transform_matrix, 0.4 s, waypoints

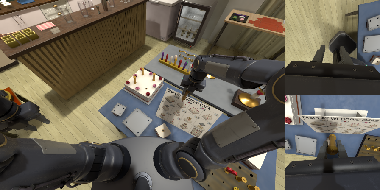R 392 -276 316, 0 0 -100, -42 -91 0, 24. L 199 442 380, 0 0 -100, 58 -82 0, 41. Base. Head -1 56. Camera 42 -2 829, 56 -1 -83, -3 -100 0
right matrix: 0.907 -0.421 0.000 0.392 -0.421 -0.907 -0.005 -0.276 0.002 0.004 -1.000 0.316; gripper: 0.024
left matrix: 0.815 0.579 0.004 0.199 0.579 -0.815 -0.002 0.442 0.002 0.004 -1.000 0.380; gripper: 0.041
base: 0.000 0.000 0.000
head: -0.026 0.977

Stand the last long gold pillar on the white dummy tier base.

right matrix: 0.997 -0.082 0.002 0.498 -0.082 -0.997 0.004 -0.174 0.002 -0.004 -1.000 0.320; gripper: 0.020
left matrix: 0.815 0.579 0.004 0.199 0.579 -0.815 -0.003 0.442 0.002 0.004 -1.000 0.380
